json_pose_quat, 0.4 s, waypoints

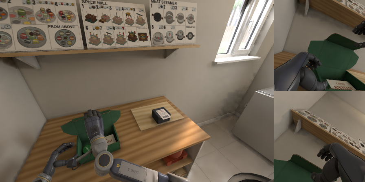R 592 68 272, 91 17 -38, 38 3 93, 50, tips 15 14 124, 21 79 125, 4 79 125, -13 80 122, -28 81 109. L 568 181 105, 47 -81 -35, -85 -30 -44, 48, tips 16 -16 124, 21 -80 125, 4 -79 126, -12 -80 122, -27 -82 109. Base. Camera 117 -31 674, 83 -29 -48, -33 -94 0
{"right": {"position": [0.592, 0.068, 0.272], "rotation": [0.347, 0.542, 0.628, 0.437], "gripper": 0.050, "thumb": [0.015, 0.014, 0.124], "index": [0.021, 0.079, 0.125], "middle": [0.004, 0.079, 0.125], "ring": [-0.013, 0.080, 0.122], "little": [-0.028, 0.081, 0.109]}, "left": {"position": [0.568, 0.181, 0.105], "rotation": [0.158, 0.591, -0.571, 0.548], "gripper": 0.048, "thumb": [0.016, -0.016, 0.124], "index": [0.021, -0.080, 0.125], "middle": [0.004, -0.079, 0.126], "ring": [-0.012, -0.080, 0.122], "little": [-0.027, -0.082, 0.109]}, "base": [0.000, 0.000, 0.000]}

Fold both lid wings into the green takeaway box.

{"right": {"position": [0.595, 0.060, 0.273], "middle": [0.004, 0.080, 0.125], "little": [-0.028, 0.082, 0.109]}, "left": {"position": [0.568, 0.182, 0.102], "rotation": [0.154, 0.592, -0.573, 0.546], "gripper": 0.055, "thumb": [0.002, -0.009, 0.122], "ring": [-0.012, -0.079, 0.122]}}
